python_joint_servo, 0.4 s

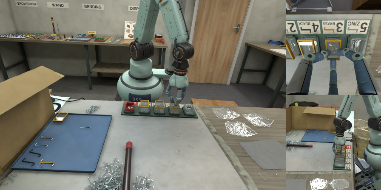R joints -35 8 134 -13 30 -14, 253 187 73, -1 -1 -100, 51 86 -1, 21, tips 0 -16 146, 17 10 147, -17 10 147. Torso joints 168. Base. Camera 1017 14 488, -89 1 -45, -1 100 4
arm.servo_j([-0.603, 0.145, 2.334, -0.229, 0.526, -0.246])
arm.gripper.move(0.021)
arm.move_thumb(0.000, -0.016, 0.146)
arm.move_index(0.017, 0.010, 0.147)
arm.move_middle(-0.017, 0.010, 0.147)
torso.move(0.168)
base.move(0.000, 0.000, 0.000)

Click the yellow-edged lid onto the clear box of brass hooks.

arm.servo_j([-0.608, 0.142, 2.343, -0.233, 0.521, -0.236])
arm.gripper.move(0.007)
arm.move_thumb(0.000, -0.008, 0.147)
arm.move_index(0.010, 0.006, 0.147)
arm.move_middle(-0.011, 0.007, 0.147)
